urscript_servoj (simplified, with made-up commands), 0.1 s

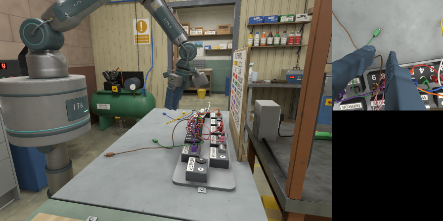R joints -11 54 89 4 51 35, 565 113 1023, -26 0 -96, 43 89 -12, 25. Torso joints 411. Base. Camera 735 -749 1237, -22 94 -25, 97 22 -2
servoj([-0.1855, 0.9436, 1.5616, 0.0613, 0.8947, 0.6083])
rq_move(186)
set_torso([0.411])
set_base([0.000, 0.000, 0.0000])

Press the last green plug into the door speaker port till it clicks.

servoj([0.0072, 1.0219, 1.5631, 0.3486, 0.9891, 0.3282])
set_base([0.000, 0.000, -0.0003])
